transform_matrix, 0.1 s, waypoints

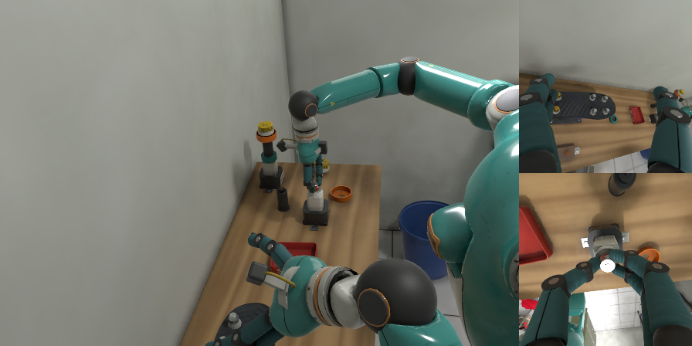R 495 -273 917, -4 -4 -100, 5 -100 4, 11, tips 0 -14 145, 12 13 146, -12 15 147. L 416 348 1189, 83 -27 -48, -3 -90 43, 126, tips 0 75 145, 12 -74 147, -12 -74 147. Base. Camera 198 722 1650, 34 -76 -55, -93 -34 -11
right matrix: 0.998 0.050 -0.038 0.495 0.049 -0.998 -0.041 -0.273 -0.040 0.039 -0.998 0.917; gripper: 0.011; thumb: 0.000 -0.014 0.145; index: 0.012 0.013 0.146; middle: -0.012 0.015 0.147
left matrix: 0.551 -0.034 0.834 0.416 0.346 -0.900 -0.265 0.348 0.760 0.434 -0.484 1.189; gripper: 0.126; thumb: 0.000 0.075 0.145; index: 0.012 -0.074 0.147; middle: -0.012 -0.074 0.147
base: 0.000 0.000 0.000

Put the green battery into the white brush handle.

right matrix: 0.998 0.050 -0.031 0.495 0.049 -0.998 -0.033 -0.273 -0.033 0.031 -0.999 0.920; gripper: 0.016; thumb: 0.000 -0.017 0.146; index: 0.012 0.016 0.147; middle: -0.012 0.019 0.147
left matrix: 0.551 -0.033 0.834 0.416 0.348 -0.899 -0.265 0.348 0.759 0.436 -0.484 1.189
